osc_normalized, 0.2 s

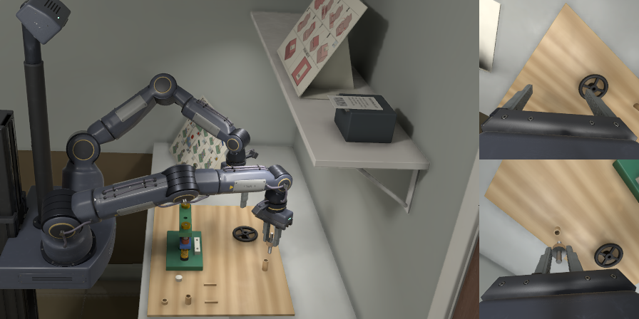R 679 -97 113, 1 0 -100, -73 68 -1, 28. L 579 163 111, 0 0 -100, 55 -83 0, 105. Base. Camera 354 -1588 1190, 12 88 -47, 99 -9 8

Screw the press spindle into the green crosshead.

[-0.116, 0.026, 0.177, 0.011, 0.011, 0.224, 1.00, 0.000, 0.000, 0.000, 0.000, 0.000, 0.000, -0.92, 0.000, 0.000, 0.000]
